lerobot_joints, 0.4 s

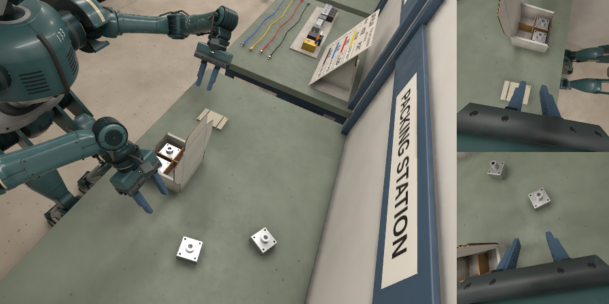R joints 97 38 -91 99 -112 79 65, 575 -154 101, 52 -1 -85, -4 -100 -1, 52. L joints 76 52 -47 88 -75 104 -50, 485 252 164, 1 -49 -87, -100 -1 0, 30. Torso joints 255. Base. Camera 803 -440 747, -16 62 -76, 89 43 16
{"right_j1.pos": 97.1, "right_j2.pos": 37.9, "right_j3.pos": -90.6, "right_j4.pos": 98.8, "right_j5.pos": -111.9, "right_j6.pos": 78.6, "right_j7.pos": 65.4, "right_grip.pos": 47, "left_j1.pos": 75.7, "left_j2.pos": 52.1, "left_j3.pos": -46.7, "left_j4.pos": 88.0, "left_j5.pos": -75.4, "left_j6.pos": 103.8, "left_j7.pos": -49.5, "left_grip.pos": 27, "t1.pos": 254.7, "forward.pos": 0.0, "left.pos": 0.0, "turn_left.pos": 0.0}

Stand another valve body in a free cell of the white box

{"right_j1.pos": 93.8, "right_j2.pos": 35.2, "right_j3.pos": -87.7, "right_j4.pos": 74.1, "right_j5.pos": -103.8, "right_j6.pos": 67.6, "right_j7.pos": 31.9, "right_grip.pos": 47, "left_j1.pos": 75.8, "left_j2.pos": 52.1, "left_j3.pos": -46.7, "left_j4.pos": 88.0, "left_j5.pos": -75.4, "left_j6.pos": 103.9, "left_j7.pos": -49.5, "left_grip.pos": 27, "t1.pos": 254.8, "forward.pos": -0.1, "left.pos": -0.2, "turn_left.pos": 0.0}
